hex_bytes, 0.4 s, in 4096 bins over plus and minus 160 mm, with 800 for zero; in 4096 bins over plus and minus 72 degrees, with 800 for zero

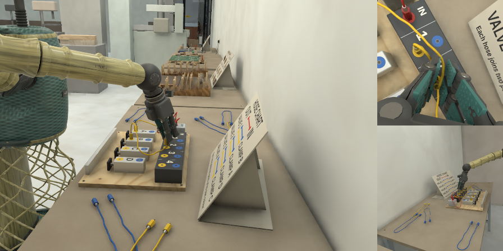R -55 387 1016, 29 92 27, 68 0 -74, 12. Base. Camera 501, 1 33 94, 100 -3 0

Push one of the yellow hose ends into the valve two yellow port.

825887816800800800EFA800800800
